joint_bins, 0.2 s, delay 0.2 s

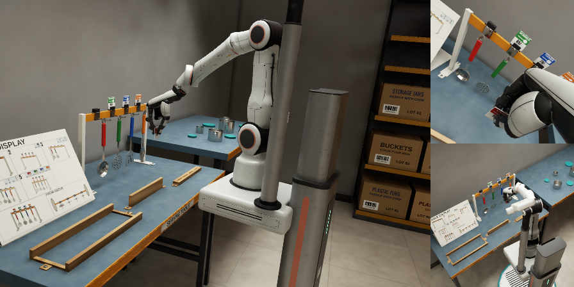R joints 17 -3 124 26 33 -61, 569 -75 253, 2 0 -100, 99 16 2, 0, tips 21 56 176, 33 74 178, 9 75 177, -15 60 80, -31 60 72. Torso joints 502. Base. Camera -397 1226 595, 44 -87 -23, -87 -47 10

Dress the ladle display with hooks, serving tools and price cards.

110 129 112 98 138 167 0 128 128 128 128 128 128 128 128 128 128 128 128 128 128 128 128 128 128 128
